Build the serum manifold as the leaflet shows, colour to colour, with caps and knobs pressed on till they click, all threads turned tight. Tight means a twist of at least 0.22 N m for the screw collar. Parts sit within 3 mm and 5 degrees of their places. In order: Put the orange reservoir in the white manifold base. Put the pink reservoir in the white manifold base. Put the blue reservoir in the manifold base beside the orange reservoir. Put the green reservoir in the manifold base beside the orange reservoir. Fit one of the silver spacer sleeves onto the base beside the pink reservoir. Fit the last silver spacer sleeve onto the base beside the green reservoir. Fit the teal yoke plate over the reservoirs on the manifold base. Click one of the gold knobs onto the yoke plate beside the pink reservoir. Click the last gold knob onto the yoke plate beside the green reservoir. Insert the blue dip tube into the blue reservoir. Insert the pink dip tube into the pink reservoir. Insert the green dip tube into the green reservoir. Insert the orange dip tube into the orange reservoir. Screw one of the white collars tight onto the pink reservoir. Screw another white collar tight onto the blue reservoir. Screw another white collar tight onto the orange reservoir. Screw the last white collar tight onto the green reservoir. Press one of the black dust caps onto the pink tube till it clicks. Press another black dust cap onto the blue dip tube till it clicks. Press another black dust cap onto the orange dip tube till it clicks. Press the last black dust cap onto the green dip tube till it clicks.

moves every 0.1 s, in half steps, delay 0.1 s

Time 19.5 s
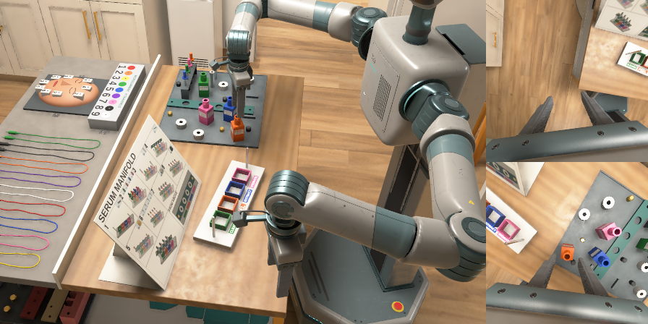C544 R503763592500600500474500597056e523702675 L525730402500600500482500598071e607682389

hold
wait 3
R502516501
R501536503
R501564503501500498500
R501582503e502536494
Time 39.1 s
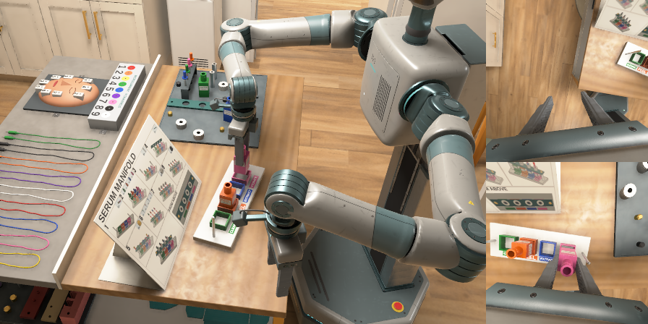C544 R506769537500600500532500595040e503707622 L524730402500600500482500598071e607682389

hold
hold
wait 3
R503498505
hold
hold
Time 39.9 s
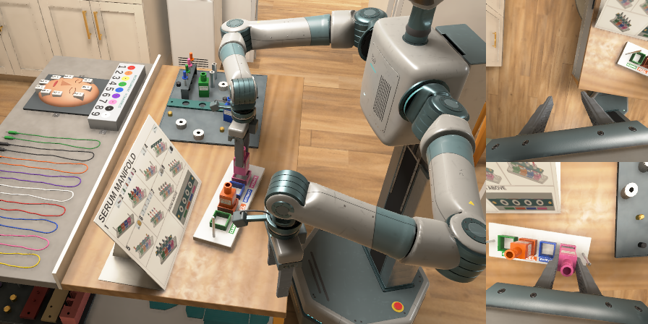C544 R506770537500600500532500595040e503707622 L525730402500600500482500598071e607682389

hold
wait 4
R502508501
R502518501
R502524501502500501500
R502524501
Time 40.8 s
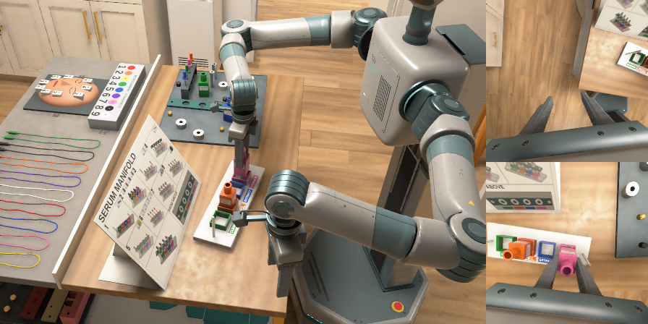C544 R507772537500600500532500595040e503708623 L525730402500600500482500598071e607682389

R502526501
R501528503
R501528503
R501524503
R501516503
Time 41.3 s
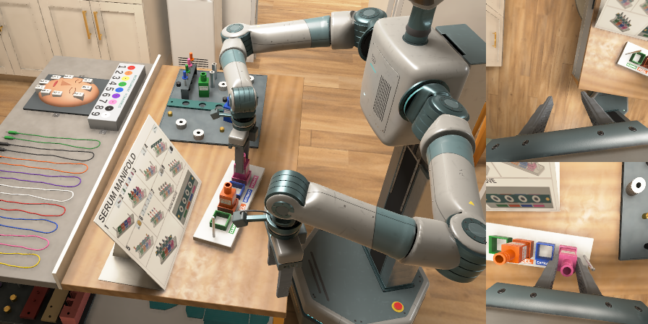C544 R506778537500600501532499595040e504711622 L525730402500600500482500598071e607682389

hold
hold
hold
R501500503500500500510
hold
hold
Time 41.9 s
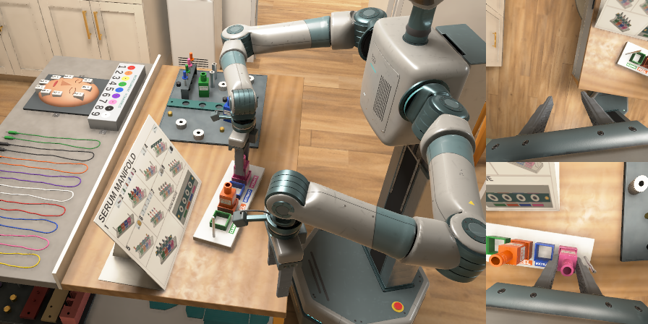C544 R506779537500600501532500595050e504712622 L525730402500600500482500598071e607682389

hold
R503486503
R503466503
R502434507
R499404516
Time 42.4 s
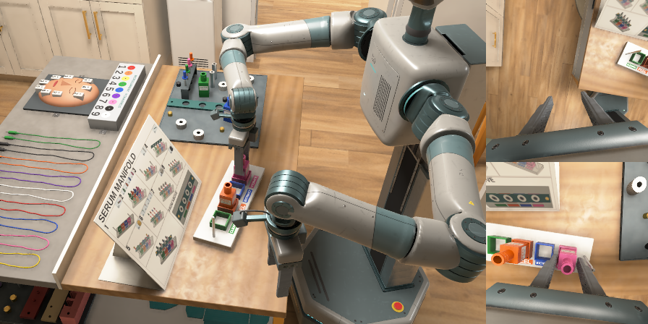C544 R507777537500600501532499595050e504712622 L525730402500600500482500598071e607682389

R495390541500502500500
R491396573
R489418604500504500500
R486444628498506499500
R486466641500506500506
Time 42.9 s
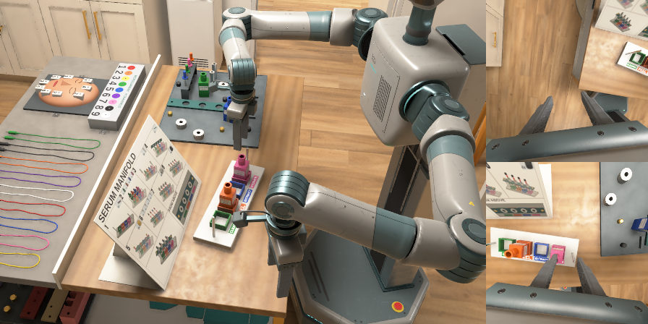C544 R505758548499600500534500594050e504701631 L525730402500600500482500598071e607682389

R485482644500506500500
R485494644500506500500
R485502644500506500500
R484510646501506498500e566500627
R484516648501506498500e574502623
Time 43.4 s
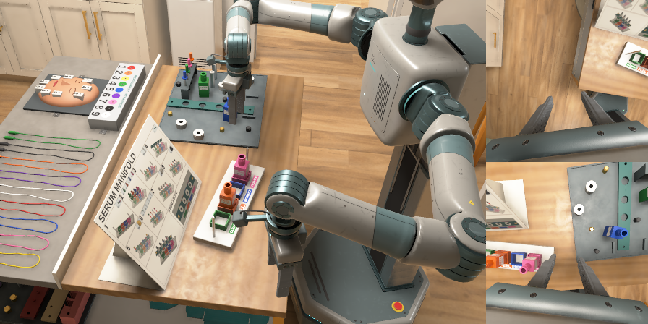C544 R502755576499600499538501593056e513699658 L525730402500600500482500598071e607682389

R486520647500506500500e581500621
R486522647500506500500
R485524642502506501500
R485524636502506501500
R487524618
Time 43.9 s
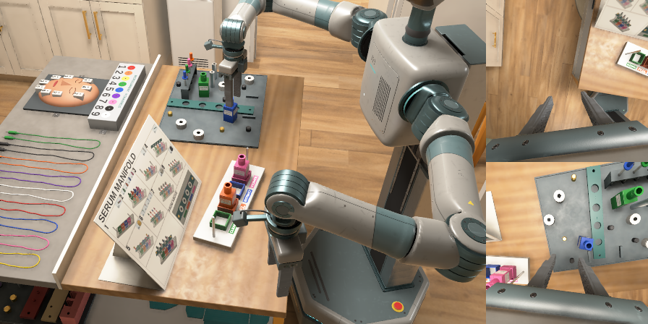C544 R499760605500600499541501591056e529699682 L525730402500600500482500598071e606683389

R490520589500504500500
R494514557
R498506531
hold
hold
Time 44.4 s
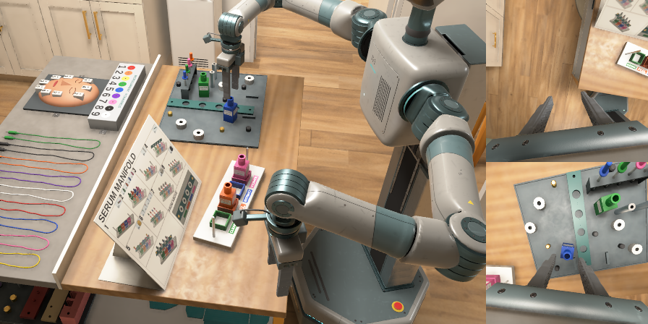C544 R497763620500600499543501590056e540700693 L525730402500600500482500598071e606683389

hold
hold
hold
hold
R503500499
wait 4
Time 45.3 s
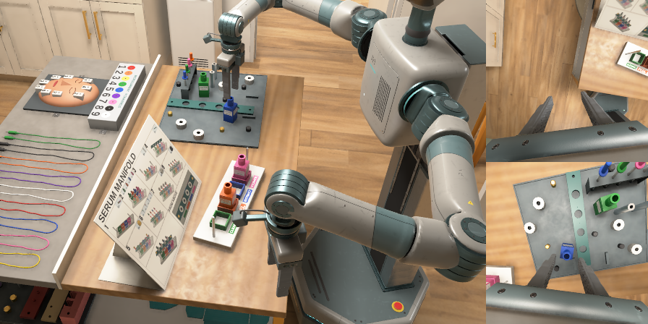C544 R497763620500600499543501590056e540700693 L525730402500600500482500598071e606683389

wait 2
R500514500
R500534500
R499562502502500501500
R497580501e496528492
R499580502e496526492
R500568500
